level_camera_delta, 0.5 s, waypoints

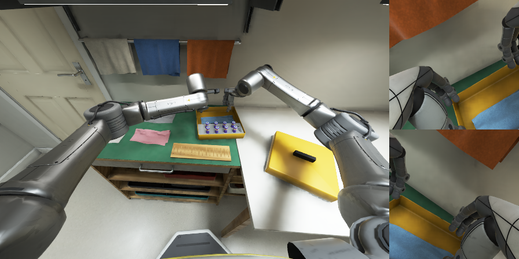R 185 446 624, -11 99 5, -3 -5 100, 44, tips 14 20 134, 25 80 135, 6 81 135, -11 82 131. L 37 446 617, 10 99 6, 6 5 -100, 43, tips 14 -22 134, 25 -80 136, 6 -82 135, -12 -82 131. Base. Head -4 45. Camera 564, 0 72 70, 100 0 0

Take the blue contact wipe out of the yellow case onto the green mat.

R529562529499496500502t500499500i500502500m500501500r500500500 L532562525500496500502t499502500i500499500m500500500r500500500 B500500500
